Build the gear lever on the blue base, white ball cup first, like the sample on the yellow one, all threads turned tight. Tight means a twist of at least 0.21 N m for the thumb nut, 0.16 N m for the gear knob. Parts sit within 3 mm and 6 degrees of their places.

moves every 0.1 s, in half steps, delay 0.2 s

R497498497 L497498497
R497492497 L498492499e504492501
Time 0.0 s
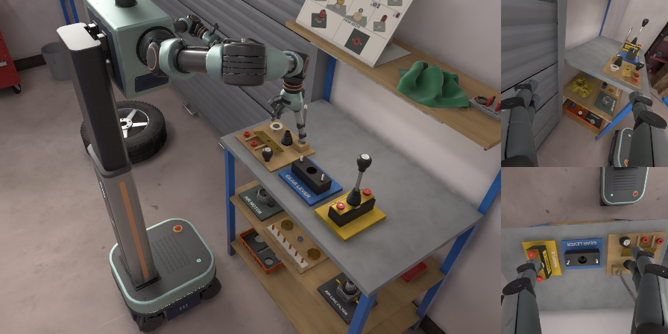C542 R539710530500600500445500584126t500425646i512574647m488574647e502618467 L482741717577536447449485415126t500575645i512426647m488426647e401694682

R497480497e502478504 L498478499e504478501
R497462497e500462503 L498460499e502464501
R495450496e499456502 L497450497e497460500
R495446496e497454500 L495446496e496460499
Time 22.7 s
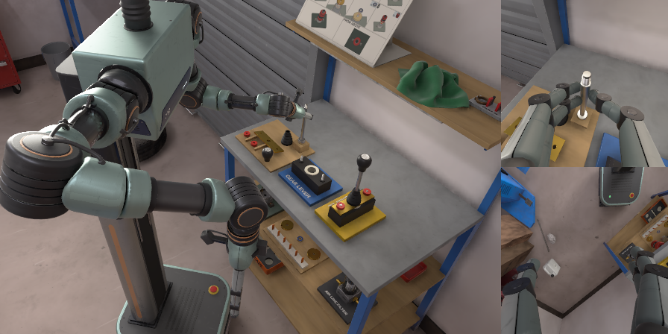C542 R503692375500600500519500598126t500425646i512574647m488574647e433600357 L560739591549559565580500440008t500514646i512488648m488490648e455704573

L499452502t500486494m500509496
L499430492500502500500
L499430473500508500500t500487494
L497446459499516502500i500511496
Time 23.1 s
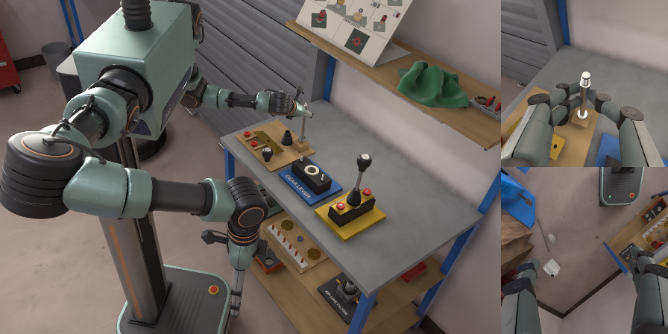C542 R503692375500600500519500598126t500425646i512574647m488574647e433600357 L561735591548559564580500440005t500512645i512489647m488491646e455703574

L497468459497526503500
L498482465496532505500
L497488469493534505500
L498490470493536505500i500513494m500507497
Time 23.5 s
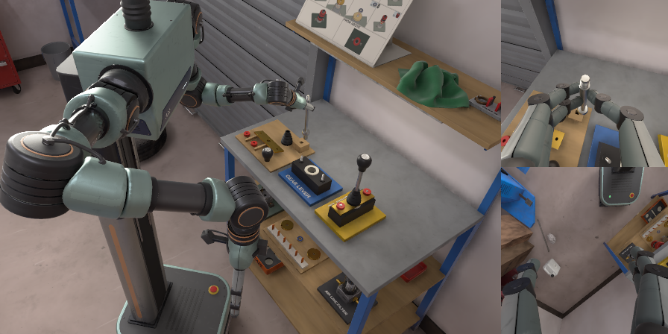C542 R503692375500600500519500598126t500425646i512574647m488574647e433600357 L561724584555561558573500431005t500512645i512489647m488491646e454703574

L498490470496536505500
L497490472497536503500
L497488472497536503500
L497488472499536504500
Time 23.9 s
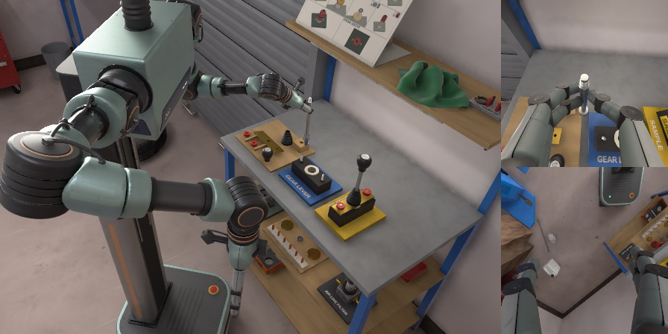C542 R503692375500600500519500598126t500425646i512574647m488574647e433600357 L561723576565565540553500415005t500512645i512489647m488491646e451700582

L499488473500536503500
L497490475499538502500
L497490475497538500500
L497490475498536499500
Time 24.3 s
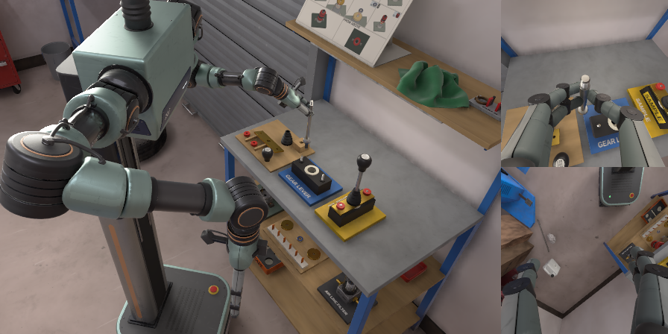C542 R503692375500600500519500598126t500425646i512574647m488574647e433600357 L561721570571567522529501404005t500512645i512489647m488491646e450694594

L499488473500536497500
L497488472500536497500
L497488472501536496500
L497488472499536494500
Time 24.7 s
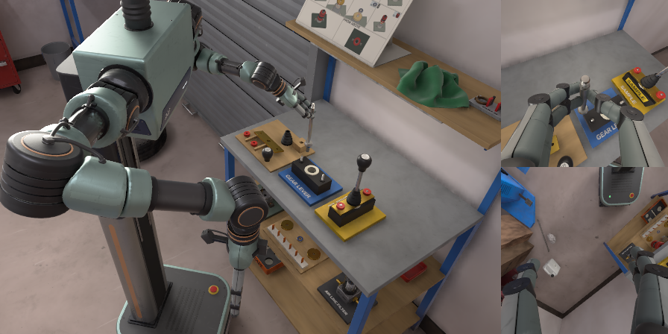C542 R503692375500600500519500598126t500425646i512574647m488574647e433600357 L562719564575567501502500400005t500512645i512489647m488491646e451683606

L499488473498536493500
L498490470498536493500
L500490469498536493500
L499490466498534493500
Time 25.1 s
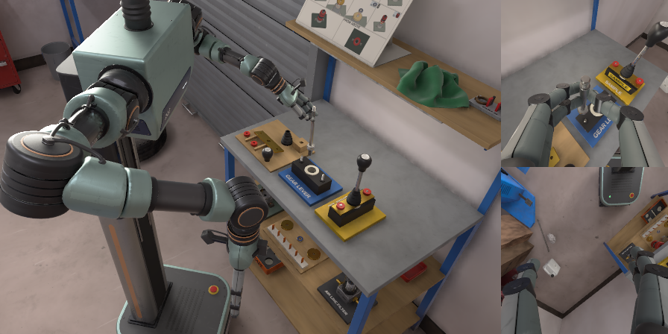C542 R503692375500600500519500598126t500425646i512574647m488574647e433600357 L562717557575564481475500403005t500512645i512489647m488491646e455672616

L498490465497532495500
L498500467497524495500
L499518476498514496500
L498524483
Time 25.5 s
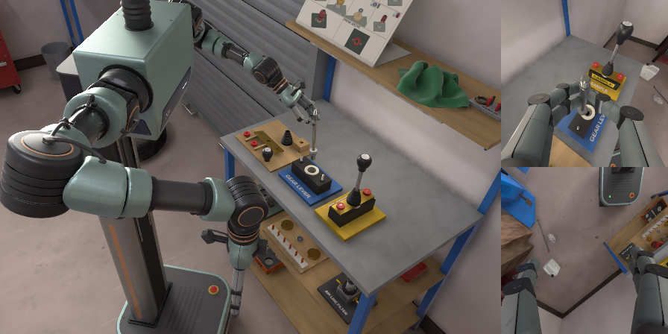C542 R503692375500600500519500598126t500425646i512574647m488574647e433600357 L562716549570560462452500412005t500512645i512489647m488491646e457669617

L496512492498504499500
hold
hold
hold
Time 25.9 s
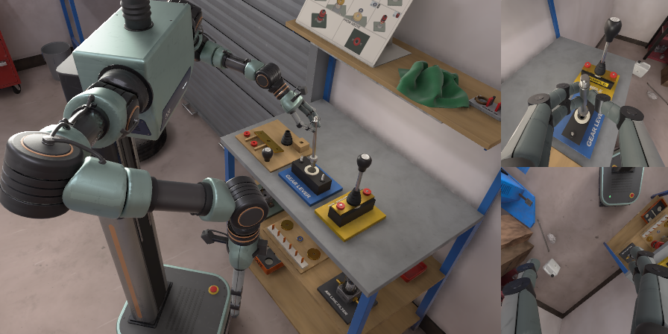C542 R503692375500600500519500598126t500425646i512574647m488574647e433600357 L562720545568559457446500416005t500512645i512489647m488491646e454678611

hold
hold
hold
L496496499
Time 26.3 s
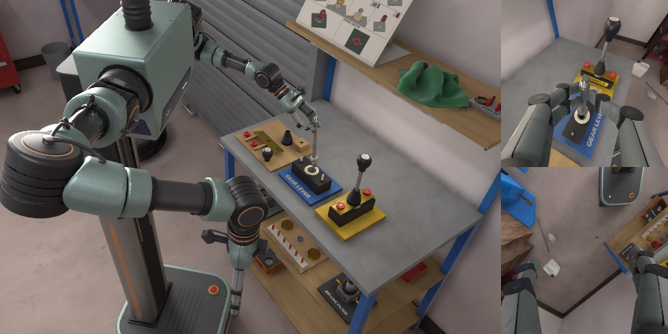C542 R503692375500600500519500598126t500425646i512574647m488574647e433600357 L562720545568559456446500416005t500512645i512489647m488491646e454678611

hold
L497496500
hold
L497498503
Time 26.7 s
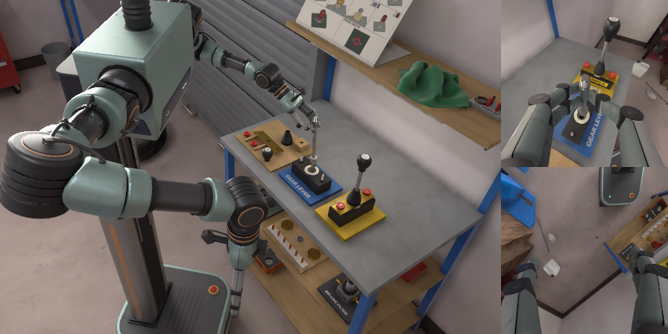C542 R503692375500600500519500598126t500425646i512574647m488574647e433600357 L562720545568559456446500416005t500512645i512489647m488491646e454678611

L495512506m500506498
L492524509
L494524508
L495516503
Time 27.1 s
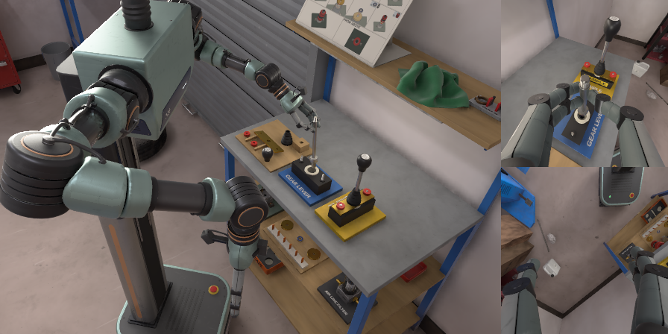C542 R503692375500600500519500598126t500425646i512574647m488574647e433600357 L562721546568559456446500416005t500512645i512489647m488491646e453678611

L497514500
L497518500
L499520502
L499522502
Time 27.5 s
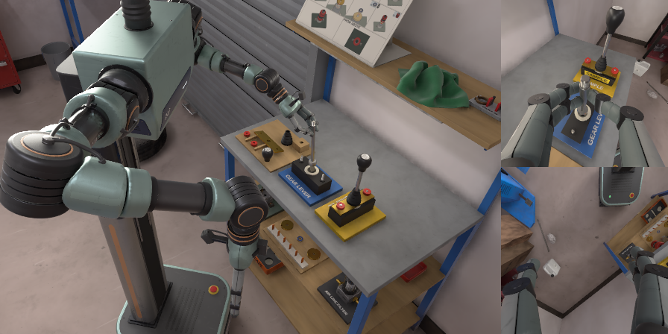C542 R503692375500600500519500598126t500425646i512574647m488574647e433600357 L561725546568558456446500416005t500512645i512489647m488491646e451681608

L497520500
L497516500
L503514497
L510512490
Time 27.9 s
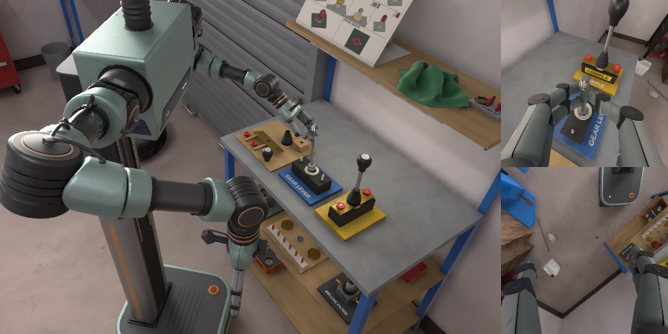C542 R503692375500600500519500598126t500425646i512574647m488574647e433600357 L562731546568558456446500416005t500512645i512489647m488491646e449685604

L513510487
L512512489
L506510492
L501510496
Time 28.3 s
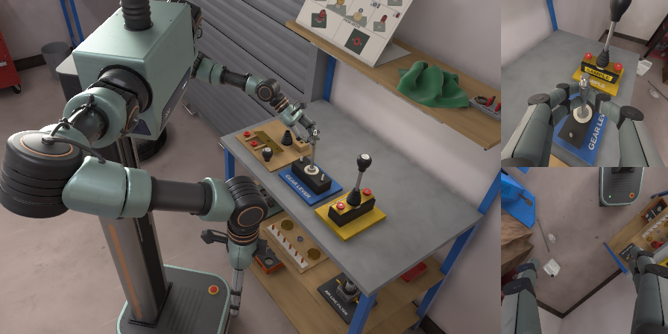C542 R503692375500600500519500598126t500425646i512574647m488574647e433600357 L563734545568559456446500416005t500512645i512489647m488491646e450690599

L497504500
hold
hold
hold
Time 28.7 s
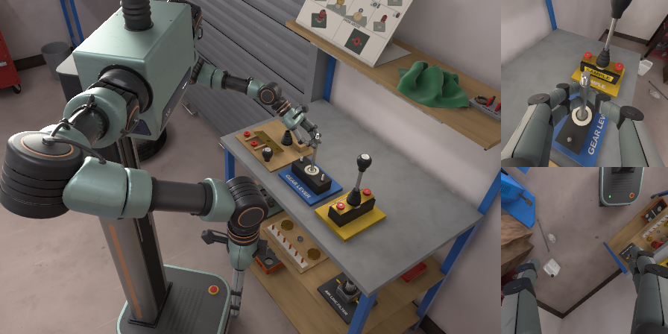C542 R503692375500600500519500598126t500425646i512574647m488574647e433600357 L565737543568559456446500416005t500512645i512489647m488491646e450693595

L500502500m500505499
Lt500497500i500503500m500496503
Lt500520506i500480505m500481505
Lt500544507i500454504m500453506
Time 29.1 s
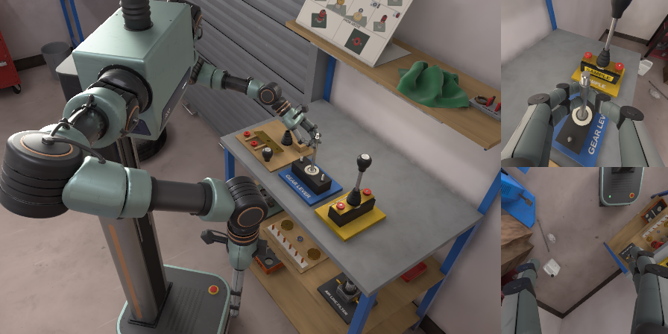C542 R503692375500600500519500598126t500425646i512574647m488574647e433600357 L565737543568558456446500416005t500512645i512489647m488491646e450693595

Lt500557500i500444499m500447501
Lt500546495i500461497m500460498
Lt500527493i500474494m500474494
Lt500510496i500487496m500484495
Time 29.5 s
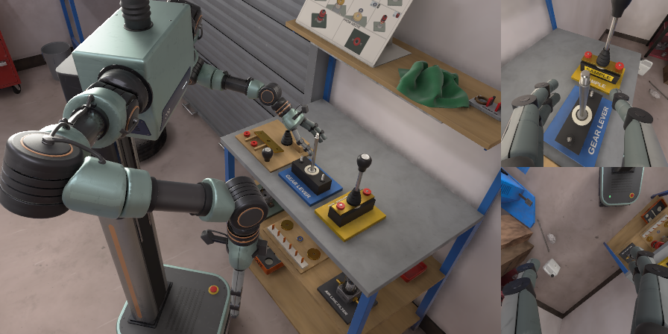C542 R503692375500600500519500598126t500425646i512574647m488574647e433600357 L565737543568558456446500416094t500556651i512445652m488447652e450693595

Lt500504498
Lt500503499
hold
Lt500501500i500501500m500501500
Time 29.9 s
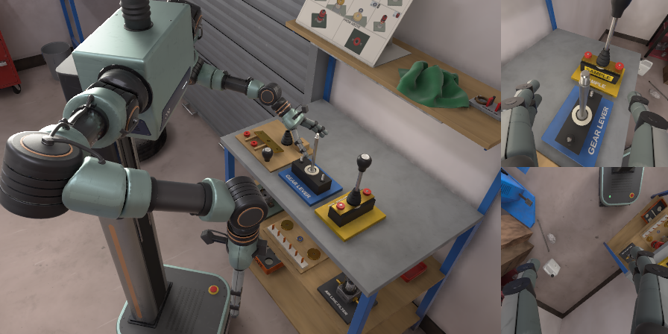C542 R503692375500600500519500598126t500425646i512574647m488574647e433600357 L565737543568558456446500416126t500573646i512427647m488427647e450693595

L485490511t500487500i500509500m500510500
L466478526t500487500i500512500m500512500
L455482539503510503500t500489500i500511500m500511500
L459500547506524505500t500493499i500510499m500511499
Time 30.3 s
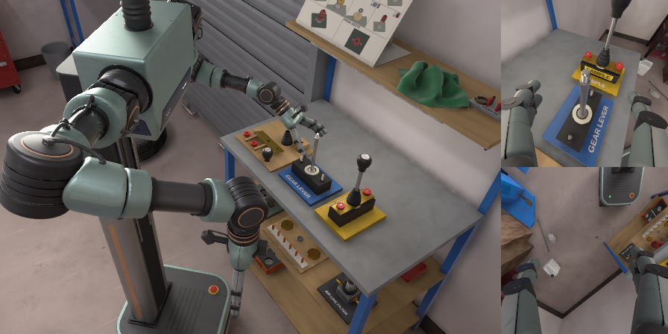C542 R503692375500600500519500598126t500425646i512574647m488574647e433600357 L563736545568558456446500416120t500569646i512432647m488432647e450692596

L471514548508536506500t500494500i500511500m500511500
L480518543509544508500t500494500i500511500m500512500
L485518534511548509500t500494500i500512500m500512500
L483516533515556507500t500493500i500511497m500512496
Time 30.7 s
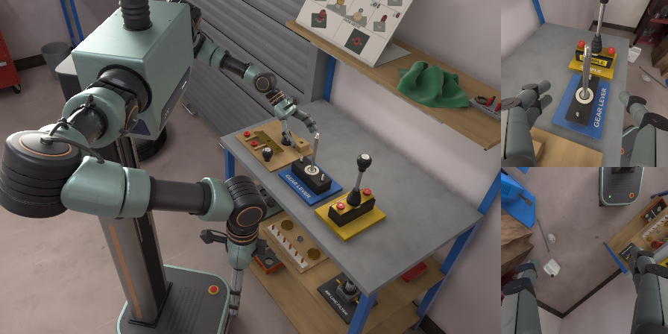C542 R502692375500600500519500598126t500425646i512574647m488574647e433600357 L555737554557563447431501428096t500559646i512446647m488446647e451676612

L479516535518566507500t500492499i500511492m500512491
L478516536517570504500t500492500i500507494m500506494
L479516535520574501500t500491497i500505493m500504493
L479518535521576499500t500491494
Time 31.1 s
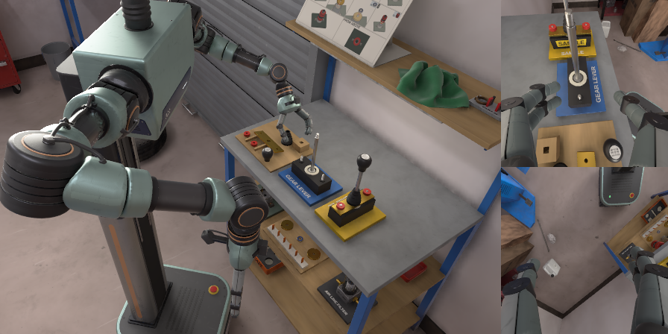C542 R503692375500600500519500598126t500425646i512574647m488574647e433600357 L551741561527572436407503464073t500551645i512460642m488461641e460673615

L479518535523578498500t500491491i500502497
L479518532524578493500t500496499i500502498m500502499
L479518532523582491500t500503503i500500499m500501500
L476520532521584487500t500499498m500500501
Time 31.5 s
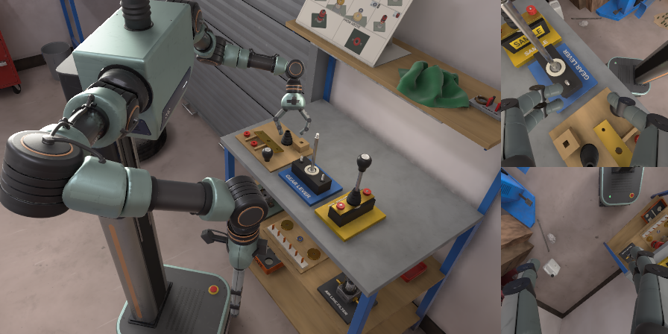C542 R503692375500600500519500598126t500425646i512574647m488574647e433600357 L547745568498580440401506512060t500541640i512463637m488463637e471681607

L475518534520584482500t500497499i500501500m500502500
L474520535516588480500t500499497i500499500m500499500
L474520535513590477500t500499497
L472522537507592475500i500499500m500499500
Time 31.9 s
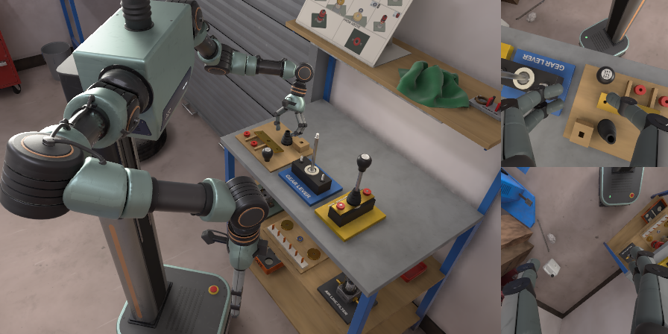C542 R503692375500600500519500598126t500425646i512574647m488574647e433600357 L542750576475590465432509573057t500538639i512464637m488464637e477686599

L471522541504594473500t500499497
L468524546500598472500
L466524547494600472500
L464528550488600474500
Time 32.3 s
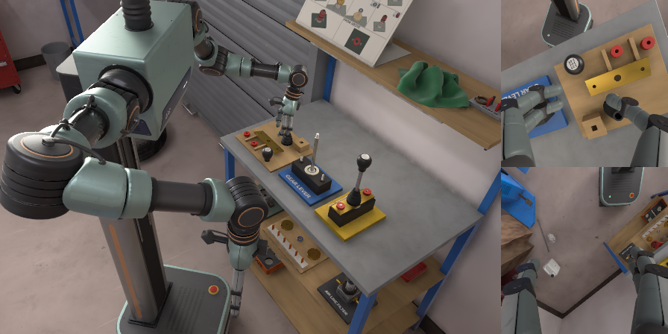C542 R503692375500600500519500598126t500425646i512574647m488574647e433600357 L536755585476596487495512599057t500538636i512463636m488464637e473687599

L463530555483600476500
L463534558484590482500
L462538559485574487500
L469544547488546493500
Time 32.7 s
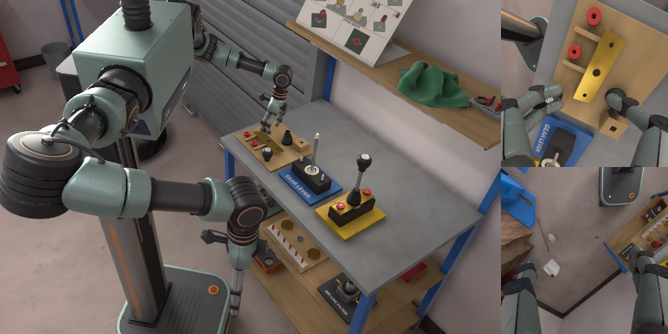C542 R503692375500600500519500598126t500425646i512574647m488574647e433600357 L529761596487599492564514575057t500538636i512463636m488464637e463680610

L482550529
L491540511498504499500
L496516502
hold
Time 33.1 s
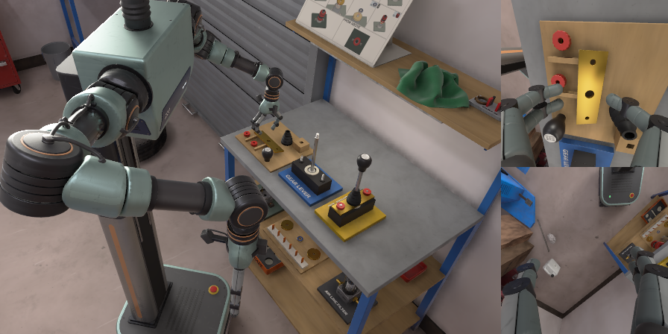C542 R503692376500600500519500598126t500425646i512574647m488574647e433600357 L524770604489599488583516554057t500538636i512463636m488464637e459677612

hold
L499518502501500506500
L499536502500502510500
L500540497
